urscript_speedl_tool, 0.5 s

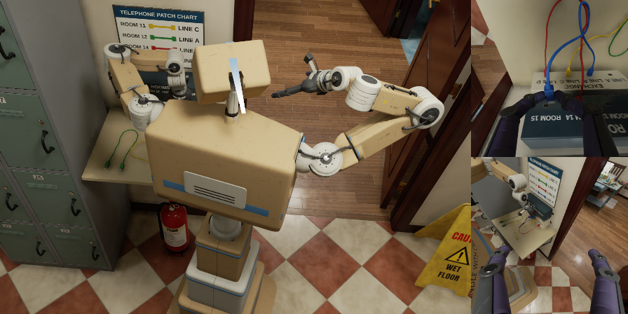R 215 796 1031, -45 60 66, 77 -12 63, 126, tips 0 -74 146, 0 74 147. L -178 1170 1342, 1 92 40, -100 -1 5, 9, tips 0 14 145, 0 -12 145. Base. Camera 1383, 3 74 67, 100 -4 0

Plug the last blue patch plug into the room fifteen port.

speedl(in_tool([0.001, -0.001, 0.001, 0.00, 0.00, 0.00]), a=5) # right
rq_move(0) # right
set_thumb([0.000, 0.000, 0.000]) # right
set_index([0.000, 0.000, 0.000]) # right
speedl(in_tool([-0.022, -0.011, 0.057, 0.01, -0.01, 0.04]), a=5) # left
rq_move(255) # left
set_thumb([0.000, -0.013, -0.007]) # left
set_index([0.000, 0.019, -0.013]) # left
set_base([0.000, 0.000, 0.000])
